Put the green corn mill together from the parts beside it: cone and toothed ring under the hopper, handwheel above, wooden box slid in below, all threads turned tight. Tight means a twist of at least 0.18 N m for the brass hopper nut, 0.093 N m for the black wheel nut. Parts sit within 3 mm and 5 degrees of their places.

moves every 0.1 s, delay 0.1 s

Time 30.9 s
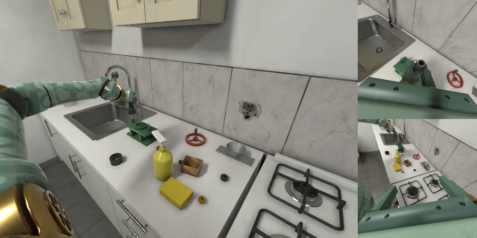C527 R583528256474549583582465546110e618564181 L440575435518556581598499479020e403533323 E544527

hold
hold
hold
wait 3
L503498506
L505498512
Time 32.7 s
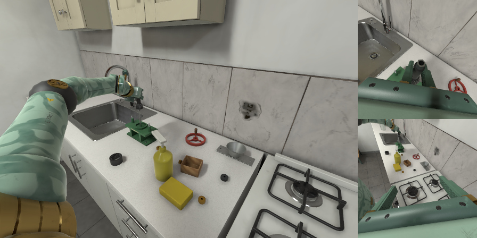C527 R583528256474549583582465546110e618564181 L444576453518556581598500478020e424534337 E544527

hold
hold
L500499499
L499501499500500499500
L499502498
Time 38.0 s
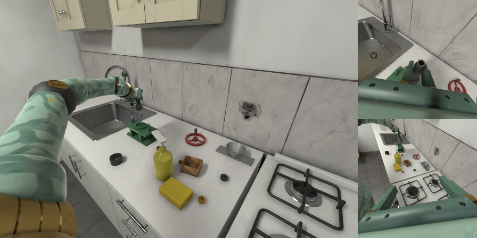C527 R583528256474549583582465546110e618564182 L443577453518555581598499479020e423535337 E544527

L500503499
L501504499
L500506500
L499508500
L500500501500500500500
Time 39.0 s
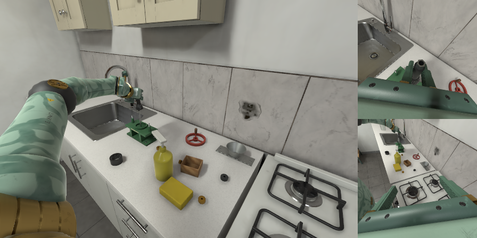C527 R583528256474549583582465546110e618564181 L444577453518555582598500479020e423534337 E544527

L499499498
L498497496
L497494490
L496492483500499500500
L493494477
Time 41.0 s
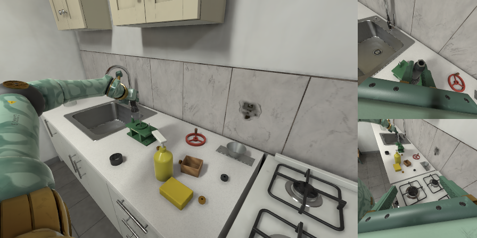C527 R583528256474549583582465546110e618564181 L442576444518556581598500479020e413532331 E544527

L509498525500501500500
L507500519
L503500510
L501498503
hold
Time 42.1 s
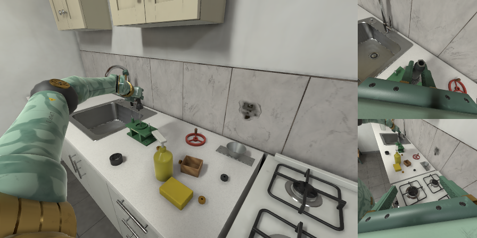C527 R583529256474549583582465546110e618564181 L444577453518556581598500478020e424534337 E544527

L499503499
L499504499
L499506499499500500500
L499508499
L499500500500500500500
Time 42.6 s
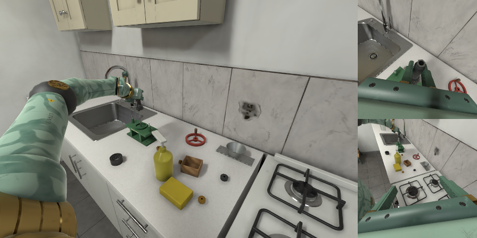C527 R583529256474549583582465546110e618565182 L444577453518554582598500478020e423535338 E544527

L499500500499500500500
hold
hold
hold
hold
L499499500499500500500
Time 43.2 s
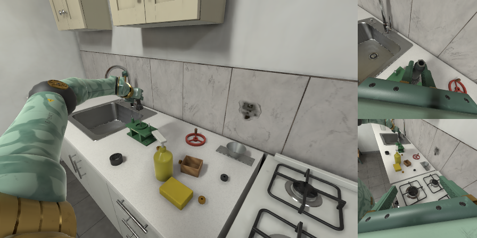C527 R583529256474549583582465546110e618564181 L444577453518555581598500478020e423535337 E544527

L497499500
L496498501
L497497501
L498497500501500501500
hold
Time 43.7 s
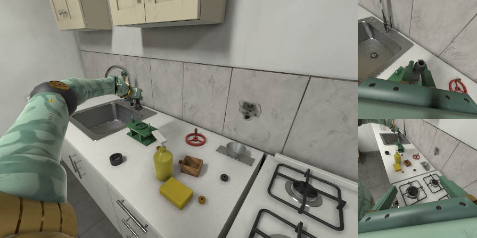C527 R583528256474549583582465546110e618564181 L443577453518556581598500478020e424535337 E544527

hold
hold
hold
L500500499
L500502499
L500503499
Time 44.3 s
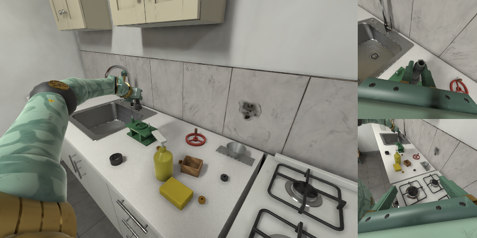C527 R583529256474549583582465546110e618564181 L442578453518556581598501478020e423535337 E544527

L500503499
L500503499
L500503499
L500503499
L500502499
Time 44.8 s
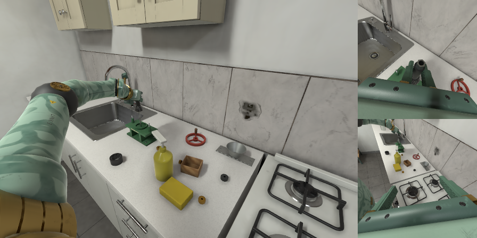C527 R583529256474549583582465546110e618564181 L443580453518556581598501478020e424536337 E544527

L500501499
L500500499
hold
L500501500
hold
L499498500
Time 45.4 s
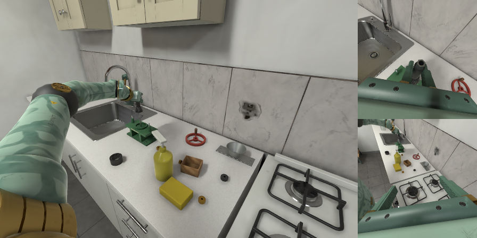C527 R583529256474549583582465546110e618564181 L443582453518556581598500478020e424537337 E544527

L499498499
hold
hold
L500499499
L500500499
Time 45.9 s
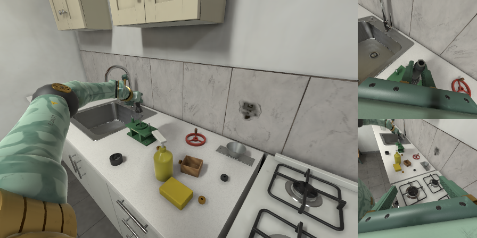C527 R583529256474549583582465546110e618564181 L442582453518556581598501478020e424537337 E544527

L500501499
L500502499
L500501499
L500500499
hold
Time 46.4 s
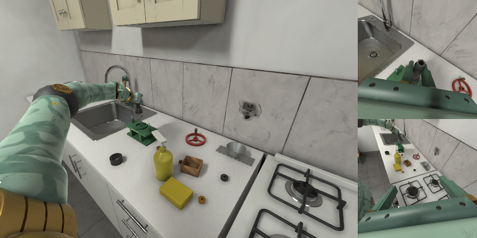C527 R583529256474549583582465546110e618564181 L442583453518556581598501478020e424537338 E544527

hold
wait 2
L500498500e503497500
L500499500e505495501
L500502499500499500500
L499507499500497500500
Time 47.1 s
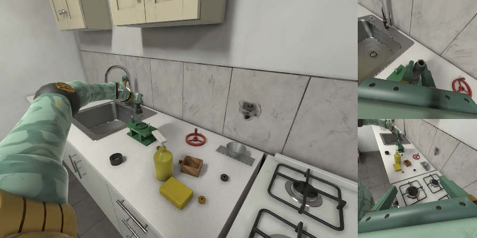C527 R583528256474549583582465546110e618564181 L442584453517556581598500479020e425536338 E544527

L499513500500496500500
L500517500500495500500
L499518500500495500500
L499518500501495500500
L499518500501494500500
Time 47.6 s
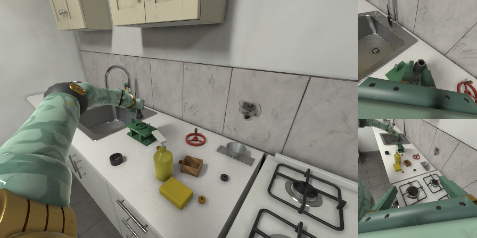C527 R583528256474549583582465546110e618564181 L442593453510555583599500487020e430537340 E544527

L499518500500494500500
L499519500500495500500
L500519500499495500500
L500516499499495500490
L500512499500496499500
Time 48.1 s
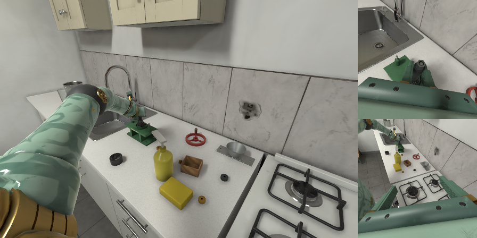C527 R583528256474549583582465546110e619564181 L442604453502555583600501497019e442539343 E544527

L501508498
L502504498
hold
L501501498499499499500
hold
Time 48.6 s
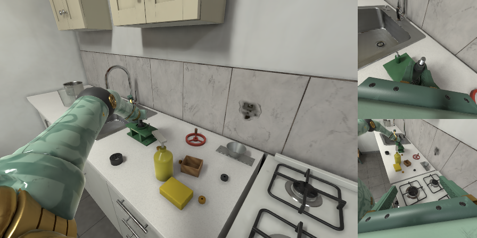C527 R583528256474549583582465546110e619564181 L441606453500555584600501500019e445540344 E544527

hold
L500499499500500500500
hold
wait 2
L500499499500500500500
hold
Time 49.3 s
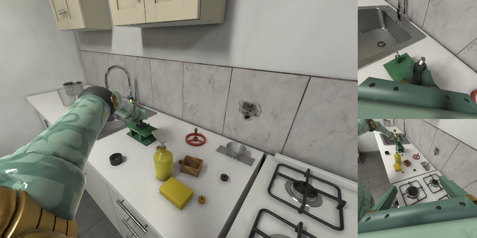C527 R583528256474549583582465546110e618564181 L441606453499555584600501500019e445540344 E544527

hold
hold
L500499499500500500526
hold
hold
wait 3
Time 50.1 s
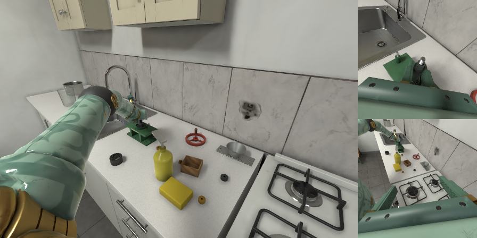C527 R583528256474549583582465546110e618564181 L441606453499555584600501500033e445539344 E544527

hold
L500499498
L501498494499500499500
L503494487499501498500
L501489480
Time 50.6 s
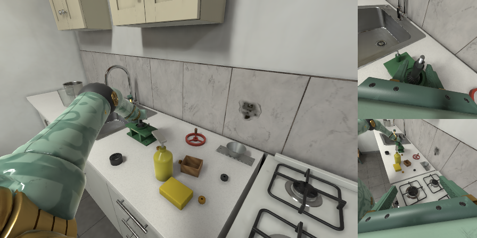C527 R583528256474549583582465546110e618564181 L442605450501555583600500499045e447535343 E544527

L499484477
L498483476
L498486480e505473491
L499490486e500482493
L500496493e499491496
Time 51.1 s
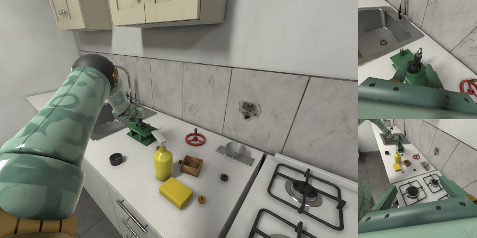C527 R583528256474549583582465546110e618564181 L441597440501555583600499499045e451520340 E544527

L500498497e500497499
Le500499500
hold
L500500500
hold
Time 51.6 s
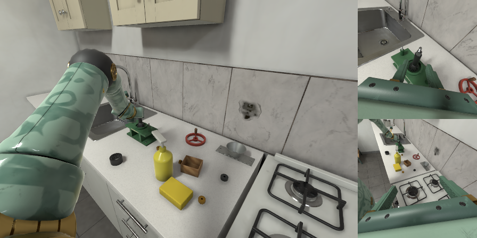C527 R583528256474549583582465546110e618564181 L441597438501555583600499499045e450518339 E544527

L500501499501500499500e495501500
L499502498503500496500e487501499
L497502497505501493500
L496502496508501491500e475505499
L495503494510499490500e468508497
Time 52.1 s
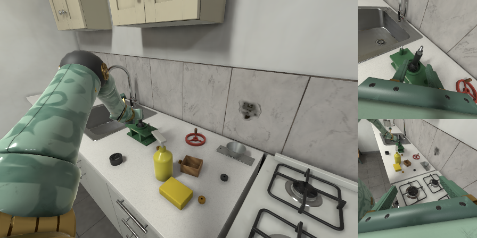C527 R583528256474549583582465546110e618564181 L441598437506549587600490498045e443519339 E544527

L495500493513497489500e462511495
L492498490515494489500e457516493
L488496488516491489500e454521490
L484496485516486490500e454528488
L482497481514482493500e456535486
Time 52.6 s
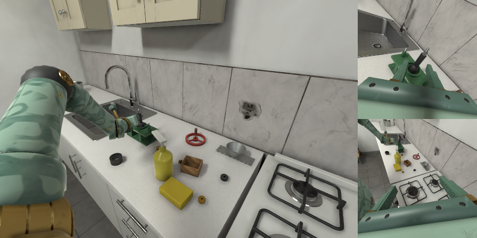C527 R583528256474549583582465546110e618564181 L436597431499522598595470508045e420529334 E544527

L480500475510479495500e459539483
L480503471505476496500e463545483
L482507467499475497500e471551481
L486510463493477499500e478554480
L491512460488480500500e485553480
